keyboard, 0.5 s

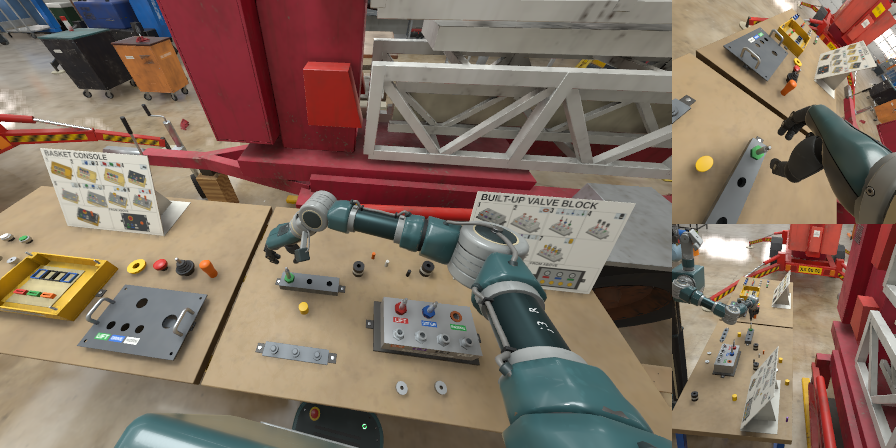R -142 548 341, 0 100 0, -99 0 12, 39, tips 15 20 124, 24 74 125, 6 74 125, -10 40 66, -21 39 59. Base. Camera 699, 0 76 65, 100 0 0

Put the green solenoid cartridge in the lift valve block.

> a10 f19 w4 x1
